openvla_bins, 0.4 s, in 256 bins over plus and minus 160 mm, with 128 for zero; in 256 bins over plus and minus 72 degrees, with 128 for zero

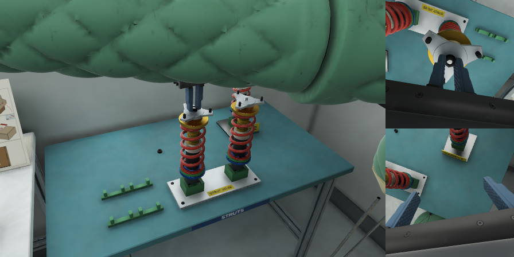R 391 -216 987, -43 56 71, 56 -45 70, 110. L 3 -66 818, -1 83 55, -88 25 -41, 16. Camera 744, 2 -83 -55

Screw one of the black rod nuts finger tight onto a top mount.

128 128 128 128 128 128 255 128 128 128 127 189 169 0
